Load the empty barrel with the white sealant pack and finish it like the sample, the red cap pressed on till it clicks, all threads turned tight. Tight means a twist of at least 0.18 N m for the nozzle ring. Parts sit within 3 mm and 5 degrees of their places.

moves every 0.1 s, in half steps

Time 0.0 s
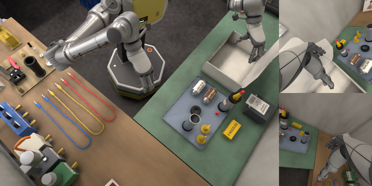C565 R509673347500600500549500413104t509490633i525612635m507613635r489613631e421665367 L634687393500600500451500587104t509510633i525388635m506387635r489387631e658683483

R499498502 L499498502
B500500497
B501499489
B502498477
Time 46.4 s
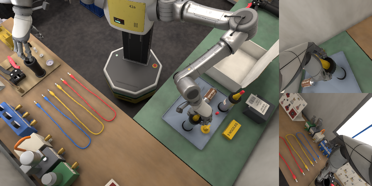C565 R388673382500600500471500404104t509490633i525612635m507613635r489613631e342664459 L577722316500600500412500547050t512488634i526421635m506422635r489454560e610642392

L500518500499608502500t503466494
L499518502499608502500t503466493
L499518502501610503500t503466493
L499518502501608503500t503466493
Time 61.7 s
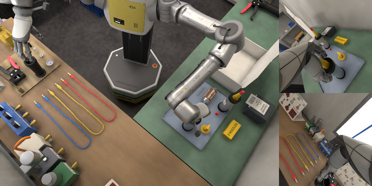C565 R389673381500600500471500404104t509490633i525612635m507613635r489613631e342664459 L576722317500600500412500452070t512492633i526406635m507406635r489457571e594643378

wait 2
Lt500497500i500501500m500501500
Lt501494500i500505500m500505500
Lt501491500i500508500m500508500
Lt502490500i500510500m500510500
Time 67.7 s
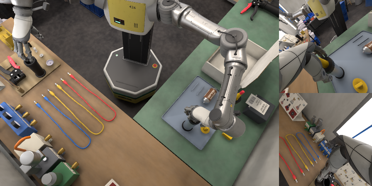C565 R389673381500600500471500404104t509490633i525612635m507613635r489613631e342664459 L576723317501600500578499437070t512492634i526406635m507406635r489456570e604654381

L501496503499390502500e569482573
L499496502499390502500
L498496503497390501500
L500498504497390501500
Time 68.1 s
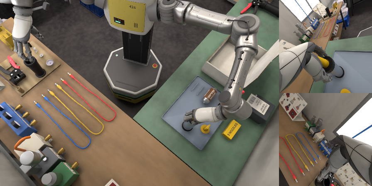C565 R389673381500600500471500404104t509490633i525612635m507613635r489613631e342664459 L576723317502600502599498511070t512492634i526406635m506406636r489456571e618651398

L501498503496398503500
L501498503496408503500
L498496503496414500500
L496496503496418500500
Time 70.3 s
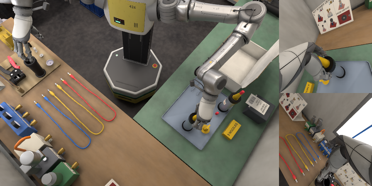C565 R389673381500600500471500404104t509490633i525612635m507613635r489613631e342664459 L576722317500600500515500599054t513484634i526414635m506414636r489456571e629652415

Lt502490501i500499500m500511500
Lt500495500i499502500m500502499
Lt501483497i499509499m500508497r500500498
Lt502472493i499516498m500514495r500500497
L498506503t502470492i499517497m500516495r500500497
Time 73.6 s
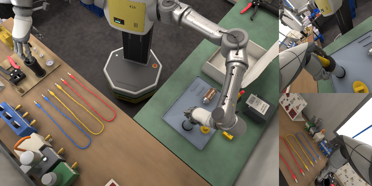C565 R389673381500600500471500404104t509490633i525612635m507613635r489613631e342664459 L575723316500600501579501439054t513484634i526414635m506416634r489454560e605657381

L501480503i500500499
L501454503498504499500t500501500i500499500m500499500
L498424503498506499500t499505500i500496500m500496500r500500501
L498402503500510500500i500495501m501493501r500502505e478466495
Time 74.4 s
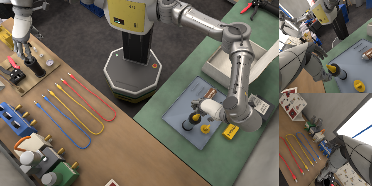C565 R388673381500600500471500404104t509490633i525612635m507613635r489613631e342664459 L579702318500600500571500430063t512489634i526410636m507410635r489456569e603649382

L568552529501516498500r500501503
L576568531502516501500
L580572533500518500500
L577574534501518498500e521524512
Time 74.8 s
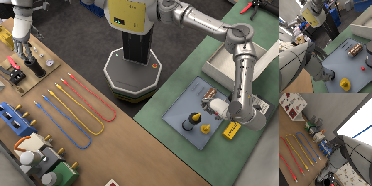C565 R389673381500600500471500404104t509490633i525612635m507613635r489613631e342664459 L595716324500600500562500421063t512488634i526410636m507410635r489457571e610655386

L577572534501518498500e517522510
L578572532501518498500e514524508
L578572532499518497500
L576572531498516499500
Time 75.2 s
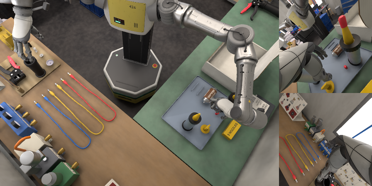C565 R389673381500600500471500404104t509490633i525612635m507613635r489613631e342664459 L612732331501600501551500414063t512488634i526410636m507410635r489457571e614659389

L570564530500510500500
L557550525
L536534518499502497500
L515514511
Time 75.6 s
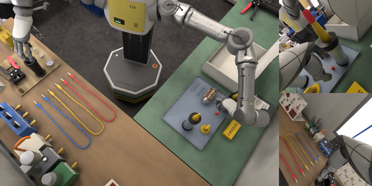C565 R389673381500600500471500404104t509490633i525612635m507613635r489613631e342664459 L622741335501600501548500412063t512488634i526410636m507410635r489457571e617664390

hold
hold
L499496502
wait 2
L497496501
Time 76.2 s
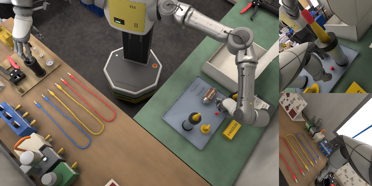C565 R389673381500600500471500404104t509490633i525612635m507613635r489613631e342664459 L623742335501600501548500412063t512488634i526410636m507410635r489457571e617664391

hold
hold
hold
L495510504499500502500t501496500i500503500m500503500
L493524505t501495500i500504500m500505500
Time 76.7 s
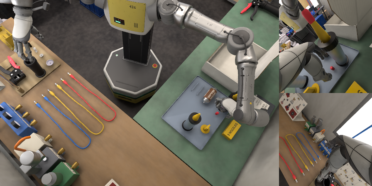C565 R389673381500600500471500404104t509490633i525612635m507613635r489613631e342664459 L622742335501600500548500412063t512488634i526410636m507410635r489457571e617664390

L493530505499498502500t501495500i500505500m500505500
L495528504t501496500i500505500m500505500
L498526503t501496500i500505500m500505500
L498526503i500506500m500505500
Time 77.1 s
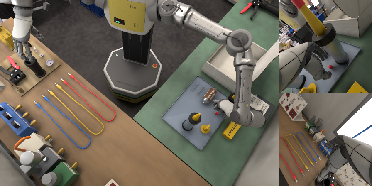C565 R389673381500600500471500404104t509490633i525612635m507613635r489613631e342664459 L621749335500600500549500413048t513482634i526417636m507418635r489457571e617667390

L498522503t501497500i500506500m500505500
L498520503t501497500i500506500m500505500e492510489
L499518502t501496500i500506500m500505500e489506487
L499514502i500506500m500505500
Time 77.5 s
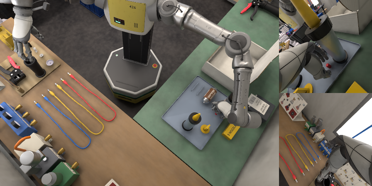C565 R389673381500600500471500404104t509490633i525612635m507613635r489613631e342664459 L621754336500600500549500413037t514478634i526425636m507424635r489457571e616669388

L499512502t501497501i500506500m500505500
L498508503t501497501i500506500m500505500
Lt501496500i500506500m500505500
L499498502t501494500i500506500m500505500
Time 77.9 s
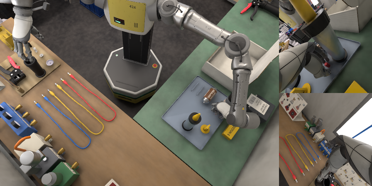C565 R389673381500600500471500404104t509490633i525612635m507613635r489613631e342664459 L621756336500600500549500413026t515474634i526433636m507431635r489457571e616670388

Lt501494500i500506500m500505500
Lt501495500i500506500m500505500
Lt501495500i500507500m500505500
Lt501495500i500507500m500505500
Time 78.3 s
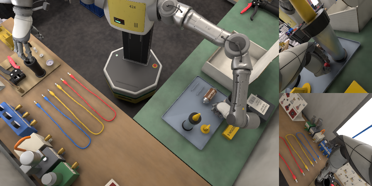C565 R389673381500600500471500404104t509490633i525612635m507613635r489613631e342664459 L621756335500600500549500413012t516467634i526440636m507437635r489457571e615670388

Lt501495500i500505499m500505500
Lt500499500m500506500
Lt501491497i498506498m500504498r500500499
Lt502482494i497509497m499506496r500500497
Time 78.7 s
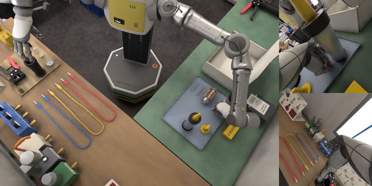C565 R389673381500600500471500404104t509490633i525612635m507613635r489613631e342664459 L621756335500600500549500413007t516466635i526444636m507441636r489457571e615670388

Lt502481494
Lt501483495m500507496r500500497
L498492503t501483495i498510497m500508496r500500497
L498466503t501483494i497511496m500509495r500500497
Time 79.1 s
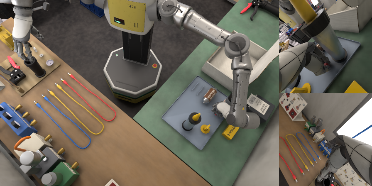C565 R389673381500600500471500404104t509490633i525612635m507613635r489613631e342664459 L621756336500600500549500413005t516463634i526445636m507440635r489457567e616670388

L497434501t501483494r500500497
L493406501500496500500t501482494r500499497
L485392498500492500500t501480493i497511496m499510495r500499497
L476390494500488500500t502478492i497512495m499511495e498462508
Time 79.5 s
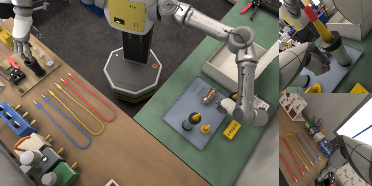C565 R389673381500600500471500404104t509490633i525612635m507613635r489613631e342664459 L620742335500600500550500414004t516463634i526445636m507440635r489456563e618663392

L466396488502488501500t502478491r500499498e488464500
L451402482502488501500t502478491m499511494
L441408478502486501500t501479492i496509496m499513493r500499499
L430418474500486500500t501480492r499498499
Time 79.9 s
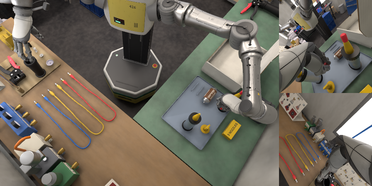C565 R389673381500600500471500404104t509490633i525612635m507613635r489613631e342664459 L610718331500600500559500419002t517461633i526447635m507440635r489455561e616656393

L420428471500486500500t501480492
L410436468500486500500t501479492
L407442466501486503500t501480493m499512494e456478464
L403444464501488503500t501480493
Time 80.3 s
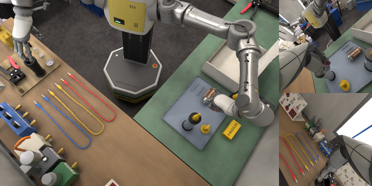C565 R389673381500600500471500404104t509490633i525612635m507613635r489613631e342664459 L593705324500600500566500425003t517461633i526446635m507440635r488453560e610651388

L407446466499492502500t501480493m499513493
L425462474500494500500t501480492
L445478483t500480492
L473492492t500480492
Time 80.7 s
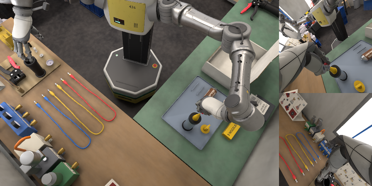C565 R389673381500600500471500404104t509490633i525612635m507613635r489613631e342664459 L577697318500600501570500429003t517461633i525446635m507440635r488453560e602648381

Lt500480493
Lt500480493
Lt500480493
Lt500480492
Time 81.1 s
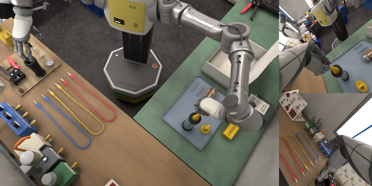C565 R389673381500600500471500404104t509490633i525612635m507613635r489613631e342664459 L576697317500600500570501429003t517462634i525446635m507440635r488453560e601648381

Lt500480492i498509496
Lt500480493
Lt500480493i497509497
L500500504t499480493m499514493
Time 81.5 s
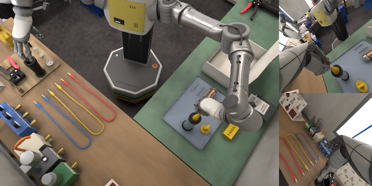C565 R389673381500600500471500404104t509490633i525612635m507613635r489613631e342664459 L576697317500600500570501429002t517461634i527447635m507440635r488453560e601648381

Lt499480493i497508497
Lt499480493
Lt499480492
L499500502t499480492
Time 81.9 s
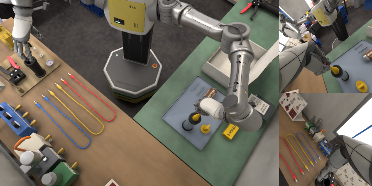C565 R389673381500600500471500404104t509490633i525612635m507613635r489613631e342664459 L576697317500600500570500429002t517462634i527447635m507440636r488453560e602649381

L497504501502500501500t499480492m499514492
L496508500503500502500t499480492
L497510501t499480493
L499508502t499480493i497507497
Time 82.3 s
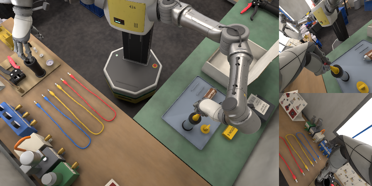C565 R389673381500600500471500404104t509490633i525612635m507613635r489613631e342664459 L575699317499600502570502429002t517462634i527447635m507440635r488453560e601650380

L501508503t499480492
L501508503t499480492
L499510502t499480492
L499510502t499480493
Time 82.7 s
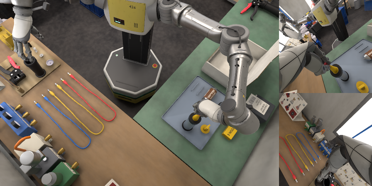C565 R389673381500600500471500404104t509490633i525612635m507613635r489613631e342664459 L576701317499600502570502429002t517461633i527447635m507439635r488453560e601651380

L498510503t499481493m498515492
L498508503t499481493
L499508502t499481493
L501508503t498484494i497505498m501512493
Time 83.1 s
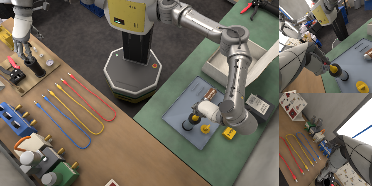C565 R389673381500600500471500404104t509490633i525612635m507613635r489613631e342664459 L575704317499600502570502429000t517461633i526448635m505441635r488453560e601651380

L501510503t497488496i498503499m501511494
L499510502t497488496
L499514502t497485495i498506498
L499516502t498483494i498507497m500513493
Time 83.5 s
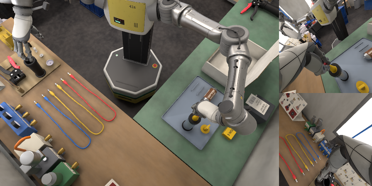C565 R389673382500600500471500404104t509490633i525612635m507613635r489613631e342664459 L575705317499600502570502429002t517461633i526447635m506441635r488453560e602652380

L500500500t498481493i498508497m500514493
Lt498480493i498506498
Lt498480493
Lt498480493
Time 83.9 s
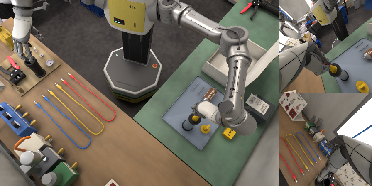C565 R389673381500600500471500404104t509490633i525612635m507613635r489613631e342664459 L575704317499600502570502429001t517461634i526448635m506441635r488453560e602652380

Lt497480493
Lt497481493m500513493
Lt497482493
L499500502t498491497i499503499m500506497
